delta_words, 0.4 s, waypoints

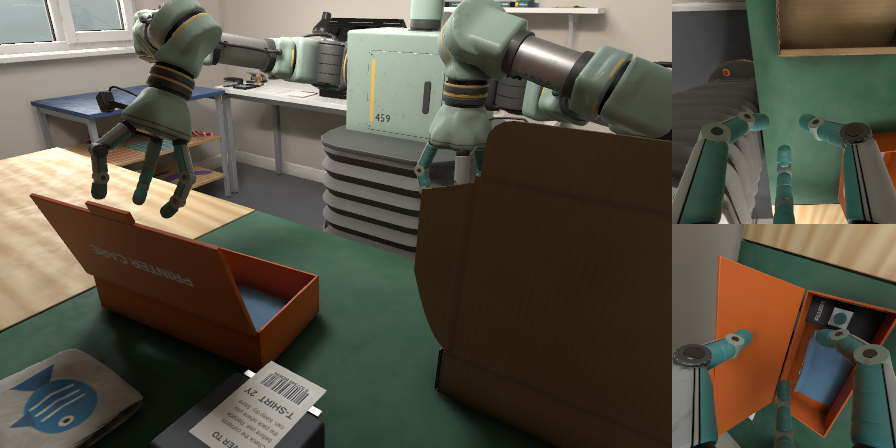R -274 241 584, -29 87 -39, 62 48 61, 81, tips 0 -49 147, 42 24 147, -42 24 147. L 181 272 649, 0 100 -1, -10 -1 -100, 41, tips 0 28 146, 25 -14 146, -25 -14 146. Camera 431, 0 43 90, 100 -1 0

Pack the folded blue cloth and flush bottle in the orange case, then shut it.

R left 7 up 17 near 52 tipnear 2 ccw 15 tipleft 6 open 1t500500500i500500500m499501500 L right 0 tipaway 0 open 1t500500500i500500500m500500500
